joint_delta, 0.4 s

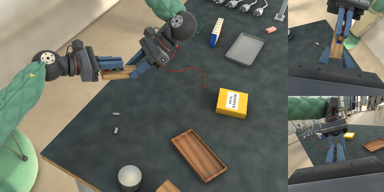R joints 73 22 -82 113 9 -48 -111, 763 229 199, 69 69 -20, 71 -71 0, 7. L joints 102 46 -112 82 148 -91 73, 794 257 157, -55 -54 -64, -70 71 0, 36. Torso joints 583. Camera 1133 -367 811, -29 61 -74, 90 44 2

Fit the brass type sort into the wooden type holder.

R497496500497495495502493 L500500500500500500500464
